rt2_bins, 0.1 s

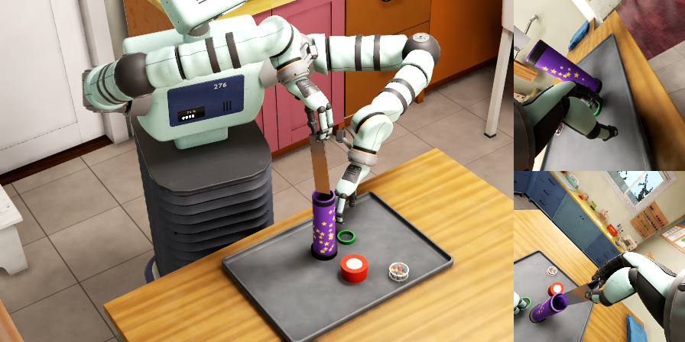R 551 135 313, 13 4 -99, 96 24 14, 16, tips 13 22 104, 18 52 105, 3 48 106. L 490 217 39, 0 0 -100, -64 77 0, 49, tips 13 -9 105, 18 -70 105, 4 -70 105. Base. Camera 1823 -345 1270, -77 21 -61, 30 95 -6

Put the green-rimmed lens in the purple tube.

0 128 128 125 127 128 132 253 128 128 128 128 128 128 128 128 128 128 128 130 128 128 132 100 128 128 128 128 128 128 128 128 128 128 128 128
